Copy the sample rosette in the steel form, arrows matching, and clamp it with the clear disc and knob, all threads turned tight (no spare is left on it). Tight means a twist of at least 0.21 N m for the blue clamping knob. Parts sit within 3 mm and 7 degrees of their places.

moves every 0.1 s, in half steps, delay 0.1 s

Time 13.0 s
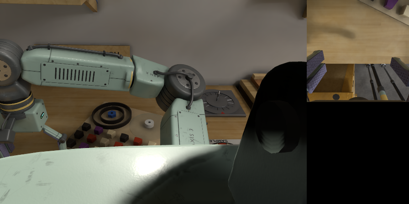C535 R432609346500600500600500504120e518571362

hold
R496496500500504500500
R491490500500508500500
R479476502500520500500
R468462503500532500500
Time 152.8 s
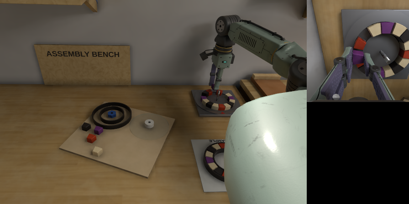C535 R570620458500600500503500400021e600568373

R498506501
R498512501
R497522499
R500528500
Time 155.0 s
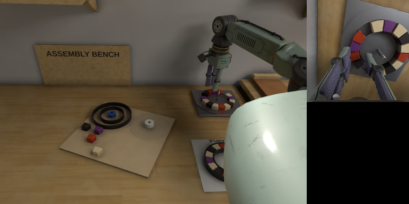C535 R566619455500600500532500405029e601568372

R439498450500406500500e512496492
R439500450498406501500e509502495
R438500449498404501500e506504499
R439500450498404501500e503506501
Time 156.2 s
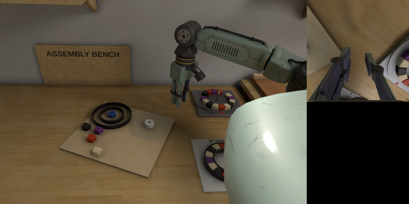C535 R528618424500600500571500570029e601570373

R439500450498406501500e473516518
R439500450498404501500e469514518
R438500449500404500500e464514518
R438500449500404500500e463516519
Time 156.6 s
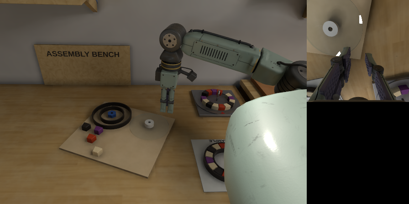C535 R515618414500600500512500599029e596572376

R439500450500406500500e462514517
R439500450498406501500e459514516
R439500450498404501500e455516516
R439500450498404501500e452514516
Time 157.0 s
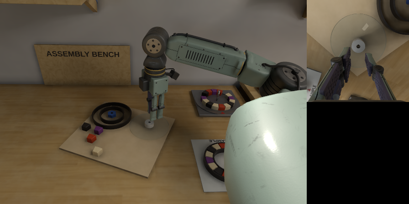C535 R503618403500600500446500584029e588575380

R438500449500404500500e451494509
R441500449501404502500e451484505
R441500449501404502500e449492506
R442500451500406500500e444508508
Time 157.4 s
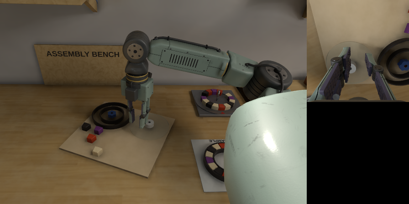C535 R490618393500600500405500531029e578575382

R436500449500404500500e437514509
R438500449498404501500e438514507
R439500450498404501500e442498500
R442502451500408500500e445484494
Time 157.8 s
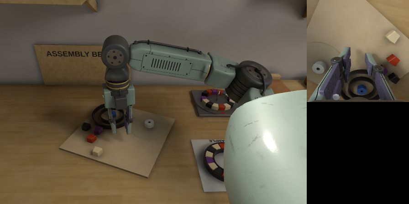C535 R477618382500600500407500464029e565577384

R442502453501410502500e444492495
R450504458499422503500e449506497
R461508468498438501500e459514499
R474512480500458500500
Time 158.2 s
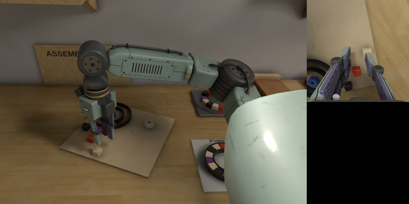C535 R466619373500600500445500416029e554576383

R485514488501474502500
hold
R499504498
R500500500500500500500
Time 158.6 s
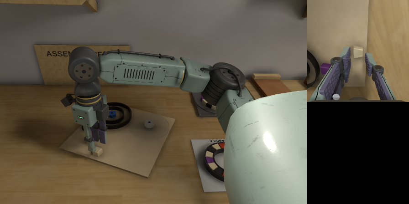C535 R462621370500600500465500406029e550578383

hold
hold
R500506500
R502512499
R502522499
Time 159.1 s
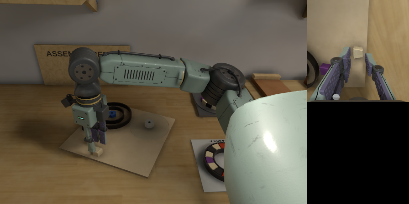C535 R462622370500600500465500406029e550578383

R500528500500502500500
R500526500
R500518500
hold
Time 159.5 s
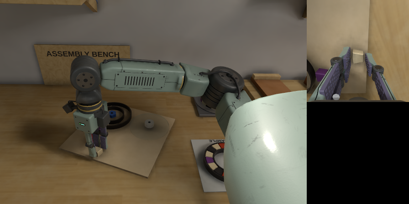C535 R462627370500600500464500407029e550581384

hold
hold
R500500500500500500489
hold
hold
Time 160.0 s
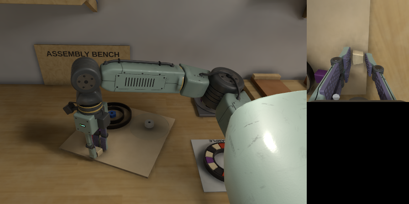C535 R462627370500600500464500407028e550582384

hold
R500500500500500500495
hold
R500498500
